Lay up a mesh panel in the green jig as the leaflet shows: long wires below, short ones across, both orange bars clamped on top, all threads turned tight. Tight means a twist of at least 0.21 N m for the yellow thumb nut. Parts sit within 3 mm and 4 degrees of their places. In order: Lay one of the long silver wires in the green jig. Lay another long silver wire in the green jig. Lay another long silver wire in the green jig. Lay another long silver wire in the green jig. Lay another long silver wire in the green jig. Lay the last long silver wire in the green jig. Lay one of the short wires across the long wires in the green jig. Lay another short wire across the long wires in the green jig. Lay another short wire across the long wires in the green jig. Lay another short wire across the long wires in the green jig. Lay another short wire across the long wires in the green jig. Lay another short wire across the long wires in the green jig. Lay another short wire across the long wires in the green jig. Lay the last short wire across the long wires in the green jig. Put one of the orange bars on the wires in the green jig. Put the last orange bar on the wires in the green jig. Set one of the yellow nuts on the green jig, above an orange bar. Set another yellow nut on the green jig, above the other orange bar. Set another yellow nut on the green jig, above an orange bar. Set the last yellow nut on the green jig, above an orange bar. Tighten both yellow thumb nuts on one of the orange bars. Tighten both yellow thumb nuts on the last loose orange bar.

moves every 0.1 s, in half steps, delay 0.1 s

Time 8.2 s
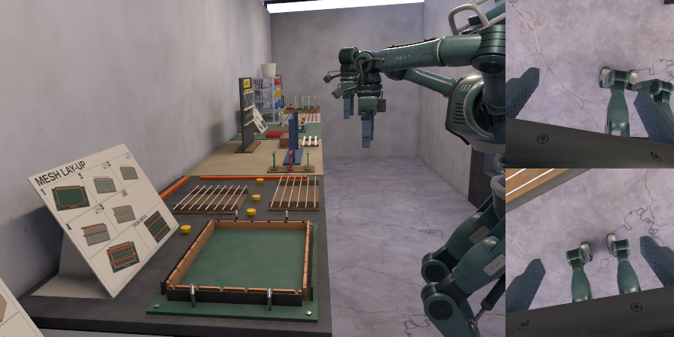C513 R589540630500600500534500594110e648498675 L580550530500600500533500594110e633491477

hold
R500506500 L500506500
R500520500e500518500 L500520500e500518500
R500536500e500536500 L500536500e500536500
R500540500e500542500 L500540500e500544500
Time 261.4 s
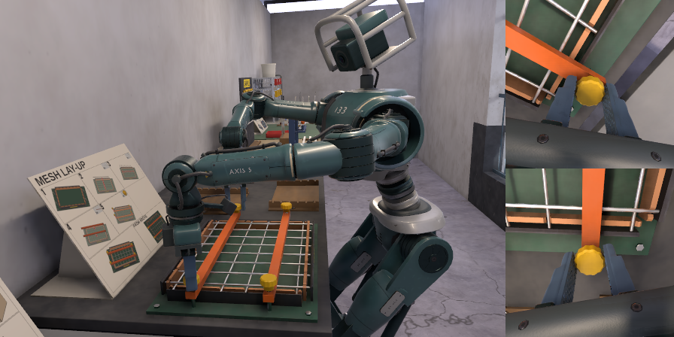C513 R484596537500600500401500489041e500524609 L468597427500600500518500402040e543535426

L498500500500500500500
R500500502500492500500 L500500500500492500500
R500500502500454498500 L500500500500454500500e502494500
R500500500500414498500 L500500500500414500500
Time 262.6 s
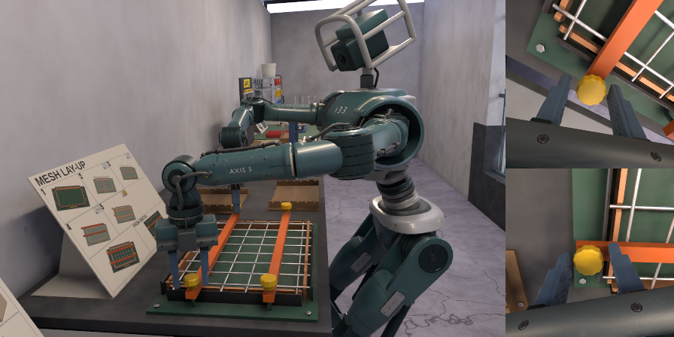C513 R484596537500600500531500405043e499530610 L468597427500600500593500537043e543534427

R500500500500390500500 L500500502502390500500
R500500500500390500500 L500502500502390500500
R500500500498390500500 L500500500500390498500e500496502
R500500500498390500500 L500498500500390498500
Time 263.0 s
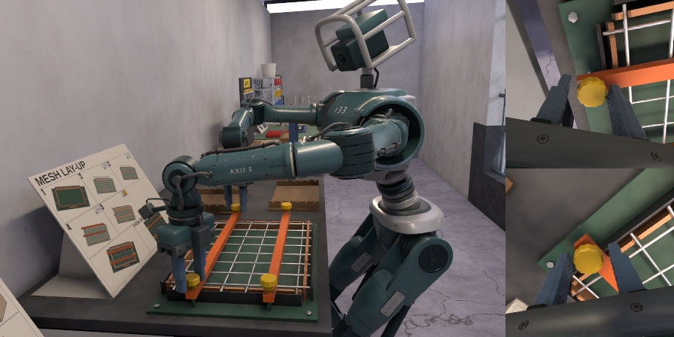C513 R484596537500600500591500458043e499531610 L468597427500600500536500593043e543534426

R500500500500390500500 L500498500500390500500
R500500500500390500500 L500500500502390500500
R500500500500390500500e500498500 L500502500502390500500e500494500
R500500502500392500500 L500502500500390498500
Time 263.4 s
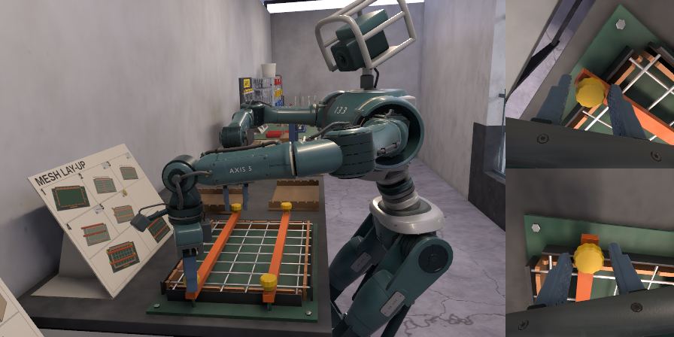C513 R484596537500600500593500538043e499532611 L468597427500600500456500590043e543534426

R500500500500390500500 L500500500500390498500
R500500500500388500500 L500500500500390500500
R500500500500388500500 L500500500500390500500e502494500
R500500500500390498500 L502500500502390500500
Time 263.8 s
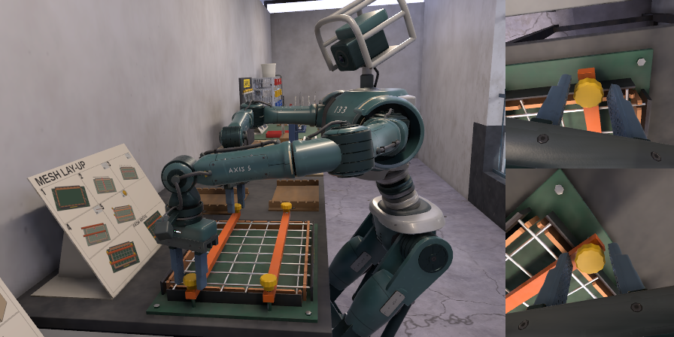C513 R484596538500600500535500594043e499533611 L468597427500600500404501529043e542533427

R500500500500392498500 L500498500502390500500
R500500498500392500500 L500500500500392500500
R500500500500390500500 L500500500500392500500e500496500
R500500500500390500500 L500500500500392500500
